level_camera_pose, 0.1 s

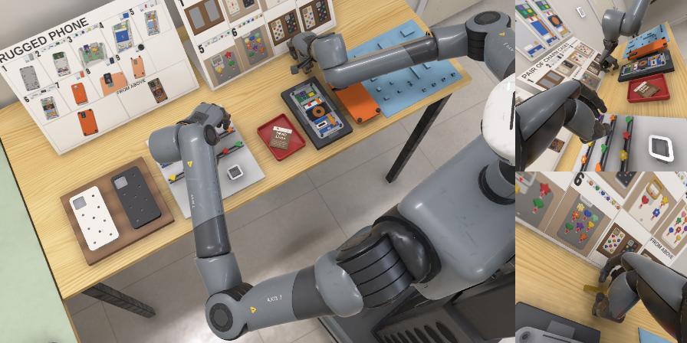R 86 1135 796, -2 100 4, -37 -4 93, 9, tips 18 29 108, 25 64 109, 6 44 75, -13 40 67. L -127 1043 532, 12 98 14, -38 17 -91, 21, tips 17 -28 123, 25 -66 125, 6 -65 125, -14 -66 121. Base. Camera 1147, -3 93 38, 100 3 0
R521784449498600504463496593009t500500500i500500500m500500500r500500500 L468761383512598514462517409021t500500500i500500500m500500500r500500500 B500500500

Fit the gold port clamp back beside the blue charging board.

hold
